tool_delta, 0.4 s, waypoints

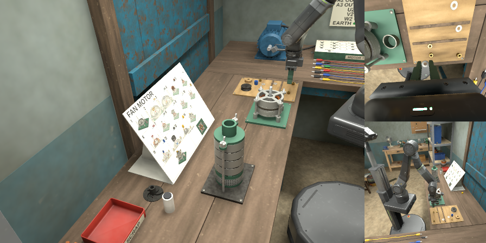R 458 633 1229, 0 100 0, 41 -1 91, 19. Base. Camera 726, -5 56 83, 100 9 0

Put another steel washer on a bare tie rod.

R507396445501500500497 B500500500
